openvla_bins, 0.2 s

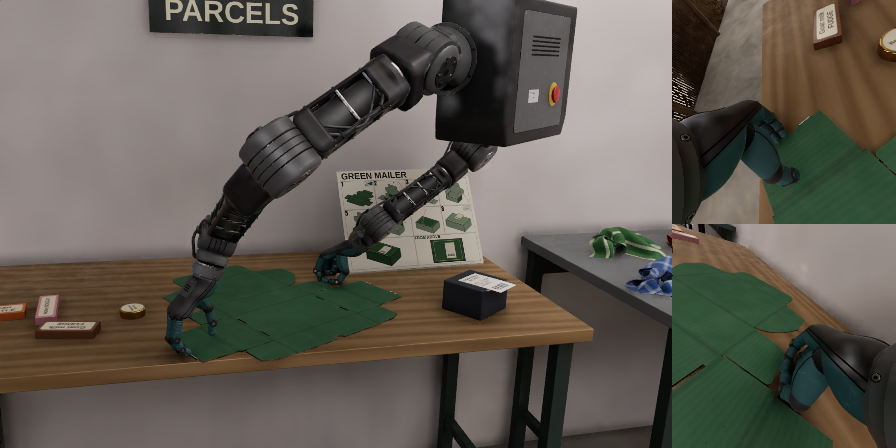R -22 166 1759, -20 97 9, -79 -22 57, 0, tips 17 38 104, 21 51 106, 7 44 65, -10 42 58. L -286 235 1354, 20 89 41, 79 -39 47, 52, tips 15 -13 124, 21 -80 125, 4 -80 125, -13 -81 122. Base. Camera 597, 3 -97 -25

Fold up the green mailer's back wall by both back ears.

128 128 128 128 128 128 0 130 139 121 130 118 121 128 129 127 128 128 128 129 128 128 128 128 128 138 128 128 128 128 128 128 128 128 128 128 128 128 128 128 128
